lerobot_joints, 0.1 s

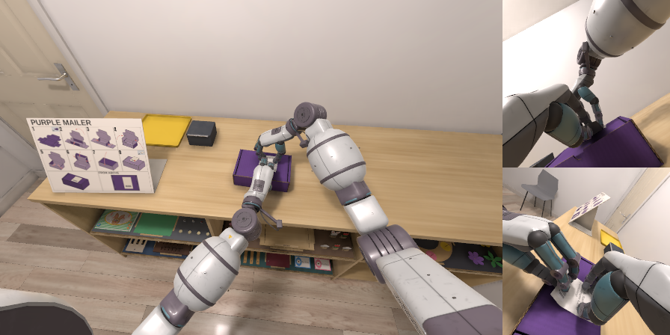R joints 46 15 -29 85 59 -85 -49, 700 -12 91, 1 1 -100, 16 99 1, 30, tips 21 33 153, 30 82 154, 6 83 155. L joints 8 12 -33 109 -72 -28 78, 633 -9 98, 84 -11 -53, -53 7 -85, 0, tips 22 -50 152, 30 -66 154, 6 -66 154. Torso joints 555. Base. Head 6 50. Camera 121 8 711, 64 6 -76, 10 -100 0
{"right_j1.pos": 46.2, "right_j2.pos": 14.8, "right_j3.pos": -29.0, "right_j4.pos": 84.6, "right_j5.pos": 58.7, "right_j6.pos": -85.1, "right_j7.pos": -48.7, "right_grip.pos": 25, "right_thumb_x.pos": 21.5, "right_thumb_y.pos": 32.6, "right_thumb_z.pos": 152.8, "right_index_x.pos": 29.7, "right_index_y.pos": 81.8, "right_index_z.pos": 154.2, "right_middle_x.pos": 6.0, "right_middle_y.pos": 83.3, "right_middle_z.pos": 154.6, "left_j1.pos": 7.7, "left_j2.pos": 12.5, "left_j3.pos": -32.7, "left_j4.pos": 108.9, "left_j5.pos": -71.9, "left_j6.pos": -27.9, "left_j7.pos": 77.7, "left_grip.pos": 0, "left_thumb_x.pos": 21.9, "left_thumb_y.pos": -50.1, "left_thumb_z.pos": 152.3, "left_index_x.pos": 30.0, "left_index_y.pos": -65.8, "left_index_z.pos": 153.6, "left_middle_x.pos": 6.2, "left_middle_y.pos": -65.7, "left_middle_z.pos": 154.2, "t1.pos": 555.1, "forward.pos": 0.0, "left.pos": 0.0, "turn_left.pos": 0.0, "pan.pos": 5.5, "tilt.pos": 49.8}

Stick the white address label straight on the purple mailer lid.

{"right_j1.pos": 46.1, "right_j2.pos": 14.8, "right_j3.pos": -29.4, "right_j4.pos": 84.0, "right_j5.pos": 58.1, "right_j6.pos": -84.7, "right_j7.pos": -49.2, "right_grip.pos": 25, "right_thumb_x.pos": 21.7, "right_thumb_y.pos": 32.4, "right_thumb_z.pos": 152.9, "right_index_x.pos": 29.7, "right_index_y.pos": 84.3, "right_index_z.pos": 154.6, "right_middle_x.pos": 6.0, "right_middle_y.pos": 83.2, "right_middle_z.pos": 154.6, "left_j1.pos": 7.9, "left_j2.pos": 12.5, "left_j3.pos": -32.8, "left_j4.pos": 109.2, "left_j5.pos": -71.6, "left_j6.pos": -27.9, "left_j7.pos": 77.2, "left_grip.pos": 0, "left_thumb_x.pos": 24.5, "left_thumb_y.pos": -63.3, "left_thumb_z.pos": 148.0, "left_index_x.pos": 29.4, "left_index_y.pos": -54.0, "left_index_z.pos": 147.9, "left_middle_x.pos": 6.3, "left_middle_y.pos": -62.1, "left_middle_z.pos": 152.2, "t1.pos": 554.1, "forward.pos": -0.2, "left.pos": 0.0, "turn_left.pos": 0.0, "pan.pos": 5.5, "tilt.pos": 49.8}
